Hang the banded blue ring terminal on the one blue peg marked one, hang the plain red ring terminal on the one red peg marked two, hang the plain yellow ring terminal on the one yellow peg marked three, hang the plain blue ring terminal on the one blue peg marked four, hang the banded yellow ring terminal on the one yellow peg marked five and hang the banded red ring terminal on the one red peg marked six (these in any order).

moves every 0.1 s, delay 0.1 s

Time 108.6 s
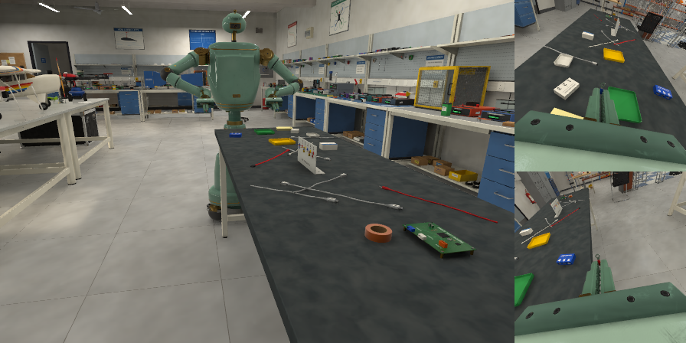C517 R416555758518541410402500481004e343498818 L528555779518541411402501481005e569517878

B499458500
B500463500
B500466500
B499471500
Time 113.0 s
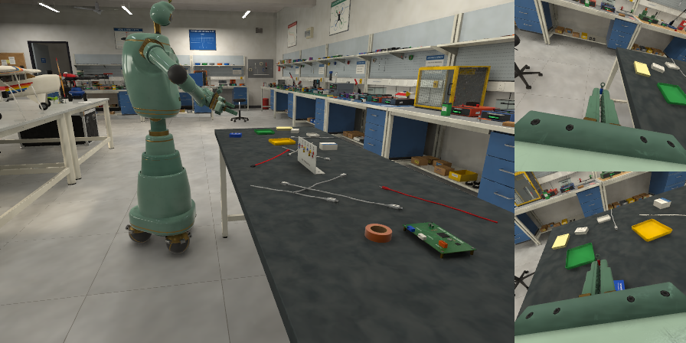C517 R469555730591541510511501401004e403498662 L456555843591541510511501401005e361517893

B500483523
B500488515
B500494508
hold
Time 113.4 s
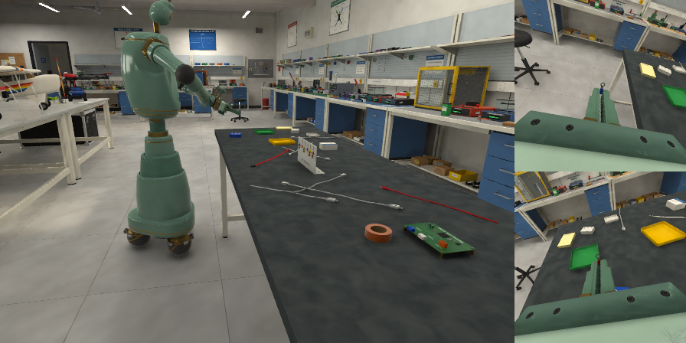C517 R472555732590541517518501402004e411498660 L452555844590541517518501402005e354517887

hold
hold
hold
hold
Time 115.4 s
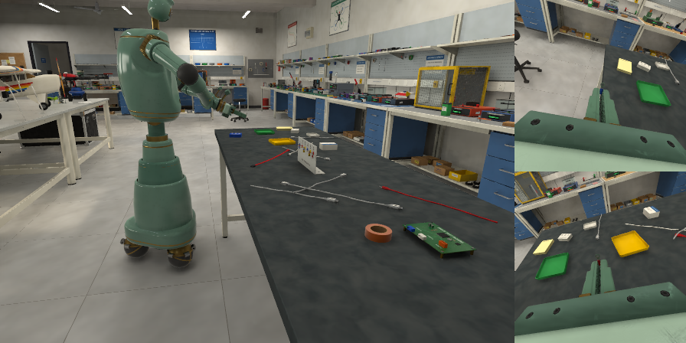C517 R482555696590541517519500402004e422498623 L461555807589541517519501402005e363517850

B504445501
B504443500
B504441500
B504440501
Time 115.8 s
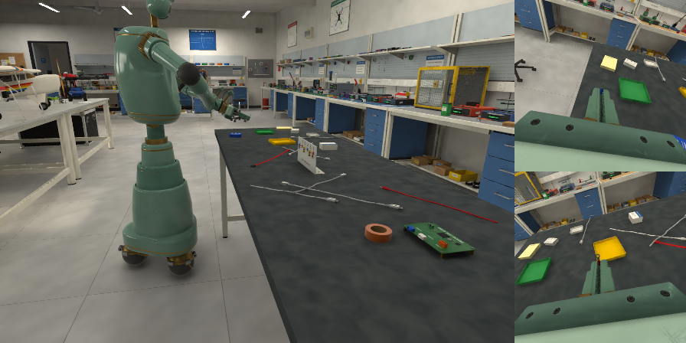C517 R488555674590541518519500402004e428498601 L467555786589541518519500402005e368517828

B504438501
B504436501
B504437501
B504435501
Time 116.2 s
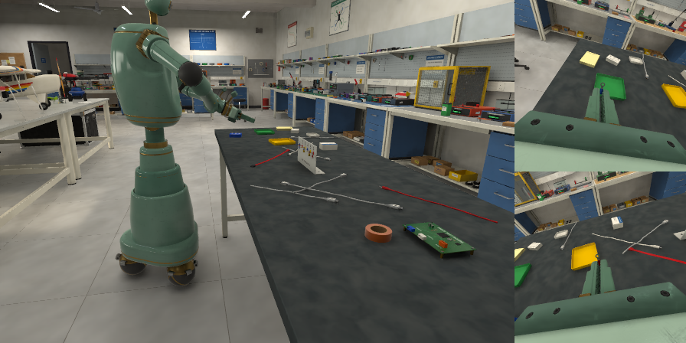C517 R495555650590541518519500402004e434498576 L473555761589541518519501402005e374517803

B504434500
B504433500
B504432501
B504432501
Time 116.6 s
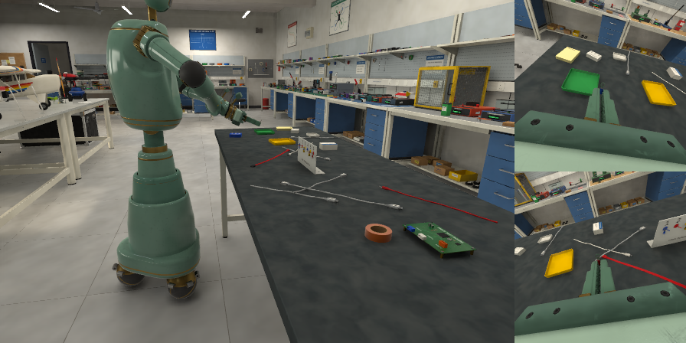C517 R501555623590541518519500402004e441498550 L480555735589541518519501402005e381517776

B504434501
B504434501
B504434501
B504435500
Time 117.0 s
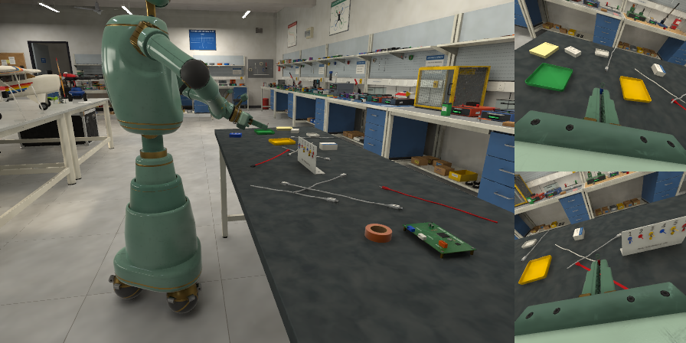C517 R509555597589541518520500402004e449498523 L486555708589541518520501402005e388517749

B504437500
B504438501
B504438501
B504441501
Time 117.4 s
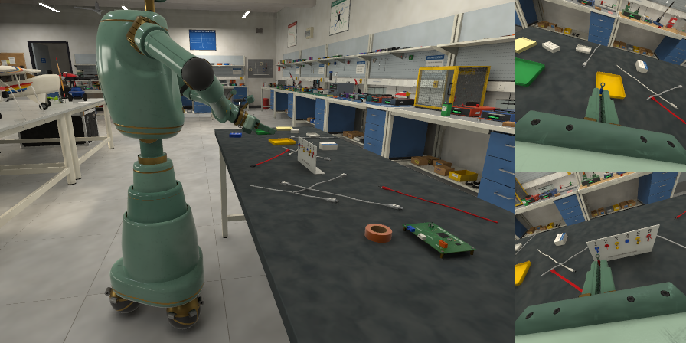C517 R516555571589541518520500402004e456498497 L493555682589541518520501402005e394517723

B504443501
B504445501
B503447500
B503449500
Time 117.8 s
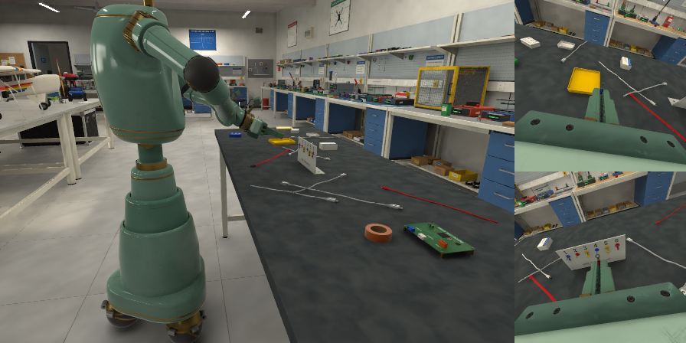C517 R522555548589541519520500402004e463498474 L499555659589541519520501402005e400517700

B503452500
B503455501
B503458501
B503462501
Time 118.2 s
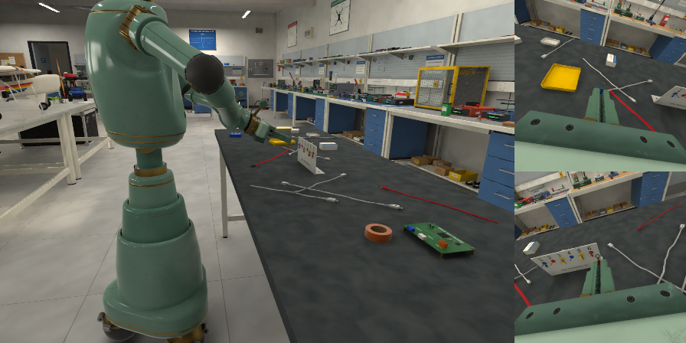C517 R527555528589541519520501402004e468498455 L505555640589541519520501402005e406517681

B502465500
B502468500
B502472500
B501475500
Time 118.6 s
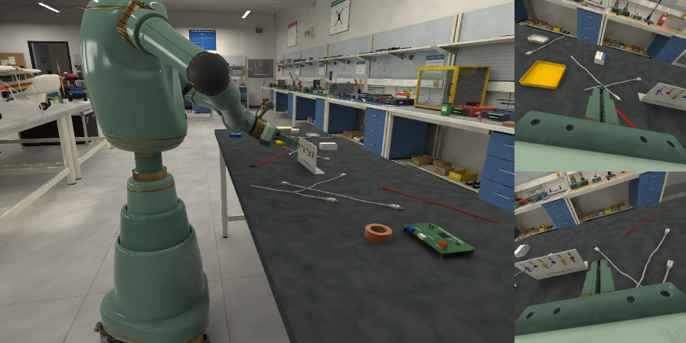C517 R531555514589541519520500402004e472498441 L508555625589541519520501402005e410517666

B501479500
B501483500
B501487500
B501490500
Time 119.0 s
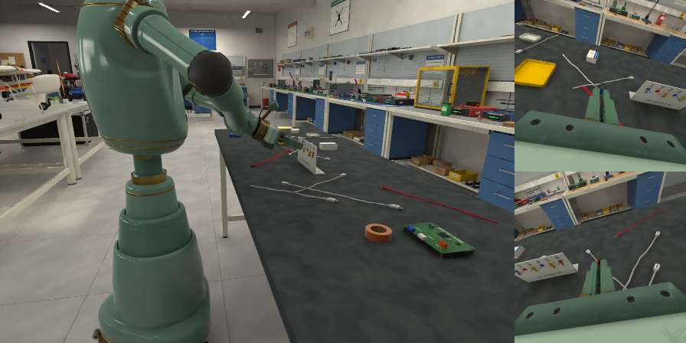C517 R534555505589541519520501402004e474498432 L511555617589541519520501402005e412517657

B500494501
hold
hold
hold
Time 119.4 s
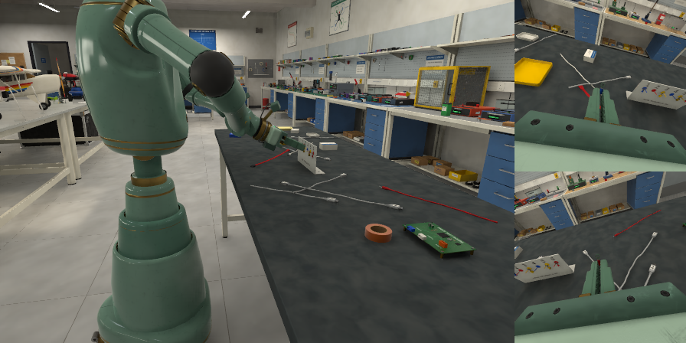C517 R535555503589541519521501402004e475498429 L511555614589541519521501402005e412517655

hold
hold
hold
R498501507
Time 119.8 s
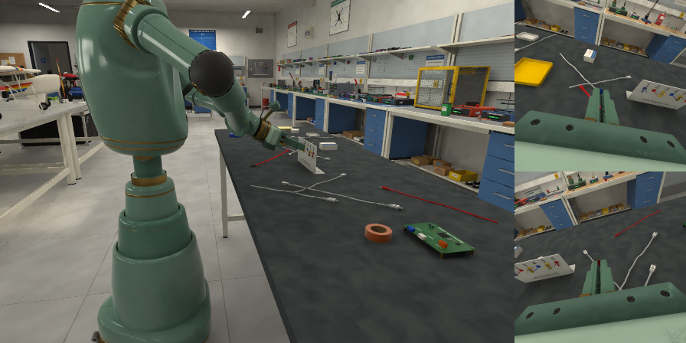C517 R535555503589541519521500402004e475498429 L511555614589541519521501402005e412517655

R497503516
R494507530
R492509541
R490510548
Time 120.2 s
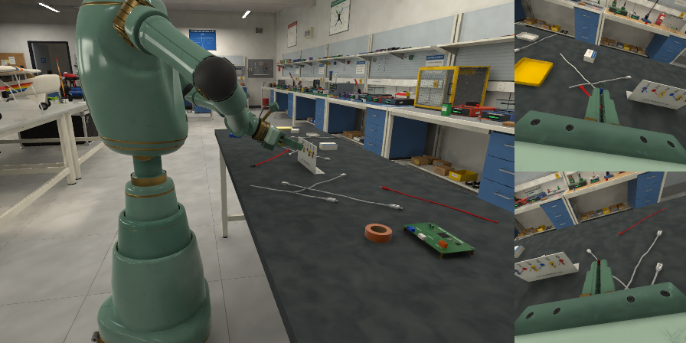C517 R533556510589541519521500402004e477502434 L511555614589541519521501402005e412517655

R489511551e509525545
R490511552
R490511552
R489511552
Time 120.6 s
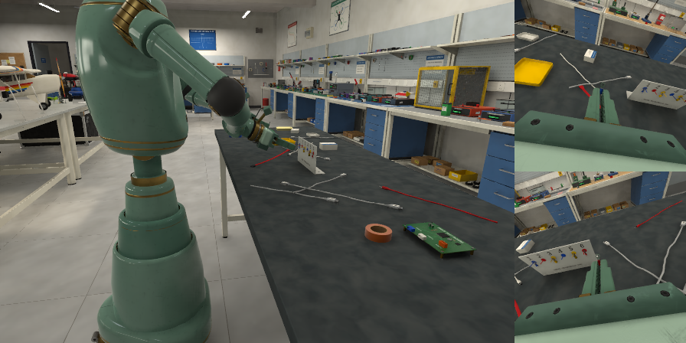C517 R529561530590540519520500402004e481513452 L511555614589541519521501402005e412517655

R489511551
R490511551500500500500e496514550
R490512550e495510551
R494511546
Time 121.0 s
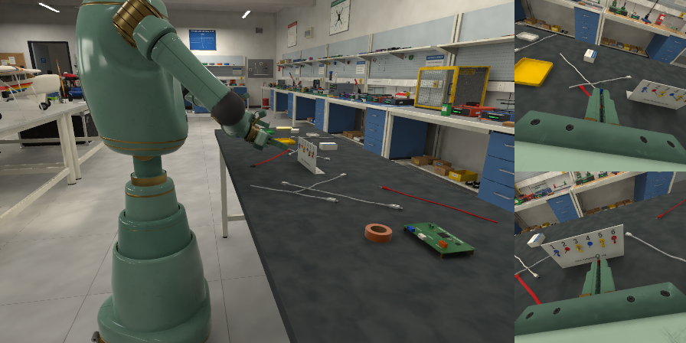C517 R525566552590540518520500402004e479521473 L511555614589541519521501402005e412517655

R500510540
R510508530
R518507521
R520505512
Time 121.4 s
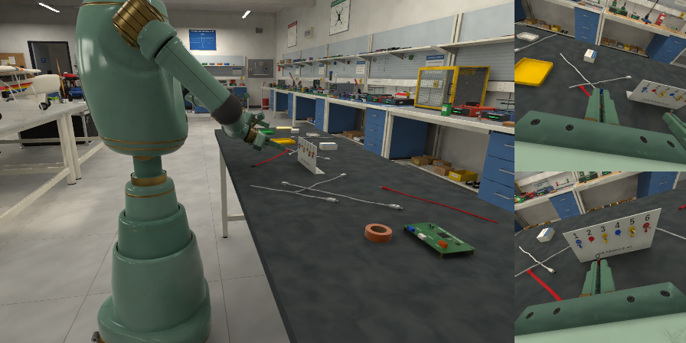C517 R525570569590540518520500402004e477522491 L511555614589541519521501402005e412517655

R517503506
R513501502
R508501500
R504501500
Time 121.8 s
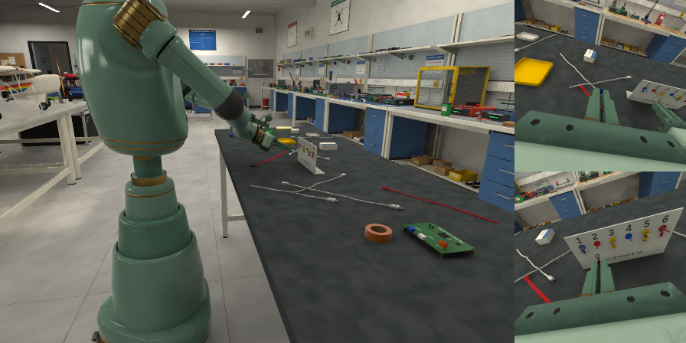C517 R533572573590540519520500402004e478520497 L511555614589541519521501402005e412517655

hold
hold
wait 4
R503499500
R506500501
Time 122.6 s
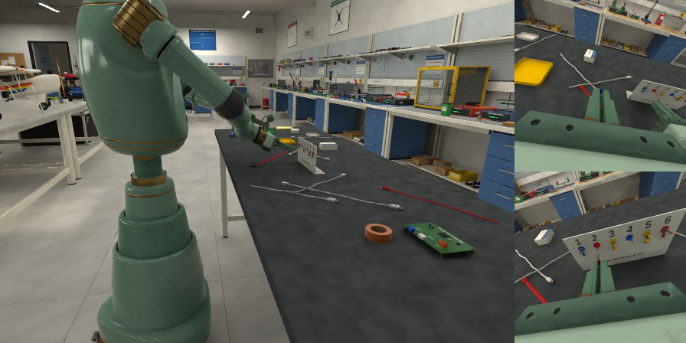C517 R534572573590540519520500402004e478519497 L511555614589541519521501402005e412517655

R508500502
R507500502
R506500501
R505501500
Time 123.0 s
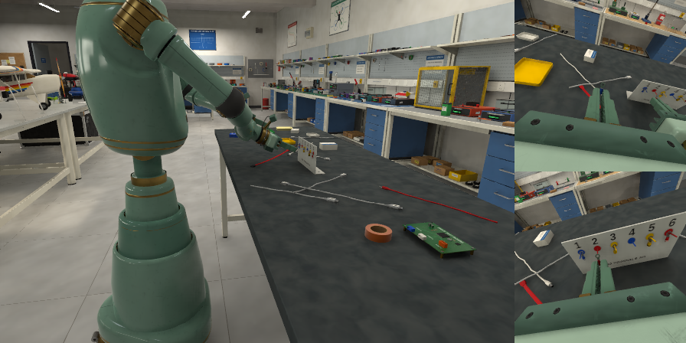C517 R537572574590540519520500402004e478518499 L511555614589541519521501402005e412517655

R506501501
R507501501
R506500502
R505501501
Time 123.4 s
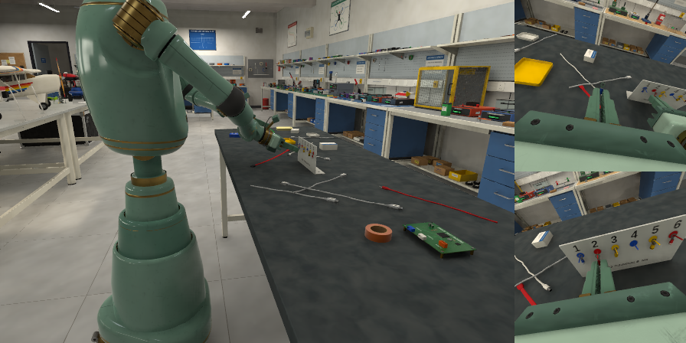C517 R539573574590540519520500402004e478518500 L511555614589541519521501402005e412517655

R503500500
hold
hold
hold
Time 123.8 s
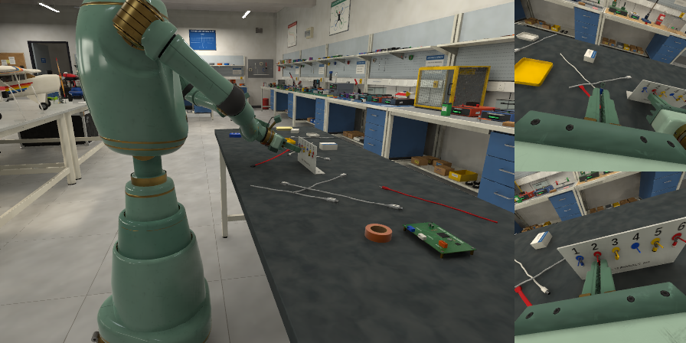C517 R541573574590540519521500402004e478517501 L511555614589541519521501402005e412517655

R500500500500500500515
hold
hold
hold
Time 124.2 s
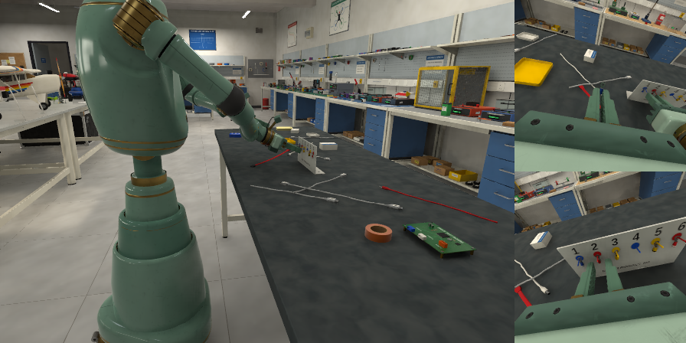C517 R541573574590540519520500402019e478517501 L511555614589541519521501402005e412517655

R497498499
R492496498
R485493497
R479491496
